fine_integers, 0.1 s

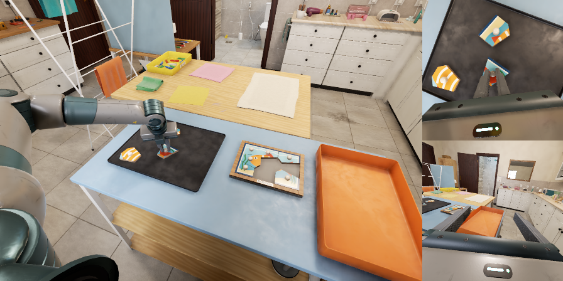R 339 -449 272, 93 36 -7, 36 -93 -3, 128. L 588 482 30, 27 19 -94, 57 -82 0, 18. Base. Head 26 43. Camera 127 37 638, 66 32 -68, 44 -90 0
33925,-44905,27235,-20911,-3609,-19348,12800,58784,48187,3009,-28655,-9045,-4859,1765,0,0,0,4526,7437

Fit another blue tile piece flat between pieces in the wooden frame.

33923,-44880,27244,-20899,-3607,-19357,12800,58779,48177,3996,-28709,-8924,-4851,0,-1,-1,-2,4505,7439
